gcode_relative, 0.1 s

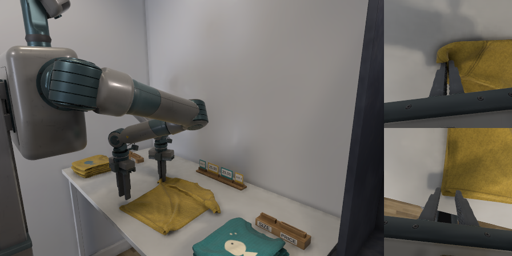R 314 83 63, 0 0 -100, 14 -99 0, 35. L 580 178 20, 0 0 -100, 50 -87 0, 6. Base. Camera -114 -859 582, 64 73 -22, 75 -66 -2

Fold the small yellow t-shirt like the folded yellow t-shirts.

T1 G91 G1 X0.3 Y-0.2 Z-8.6
T2 G91 G1 X0.0 Y0.0 Z0.0 A0.0 B0.0 C0.0 S7.0
